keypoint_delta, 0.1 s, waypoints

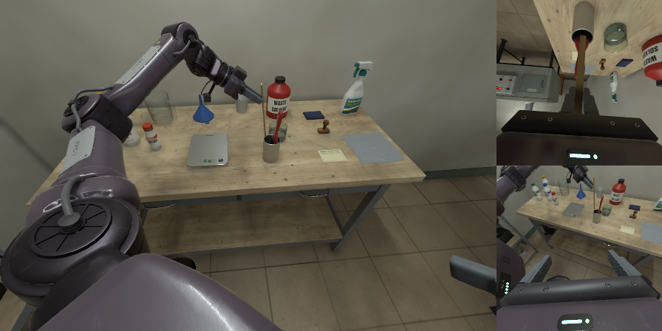R 250 196 91, -43 60 68, 84 -1 54, 110. L 33 317 629, 81 58 8, -9 0 100, 15. Camera 595, 0 71 70, 100 0 0

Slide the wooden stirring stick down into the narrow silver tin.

R501501499500499501500499501 L509529500502499486499499515
